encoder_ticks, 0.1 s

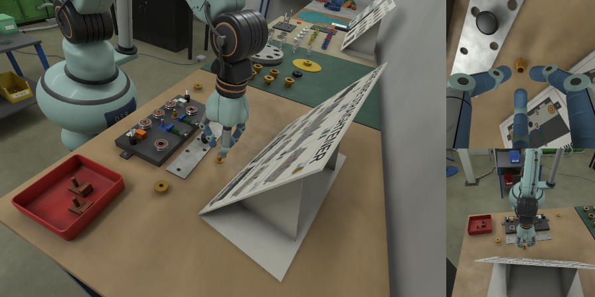R joints 13 26 90 3 55 -14, 503 -118 53, 0 0 -100, 100 0 0, 27, tips 0 -21 147, 18 10 146, -19 11 147. Torso joints 224. Base. Camera 650 -495 423, -26 68 -68, 88 45 12
2196,2339,3069,2077,2676,1887,27,0,-21,147,18,10,146,-19,11,147,224,0,0,2048

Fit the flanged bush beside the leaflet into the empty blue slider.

2194,2347,3071,2077,2665,1882,27,0,-22,147,19,11,147,-19,11,147,224,0,0,2048
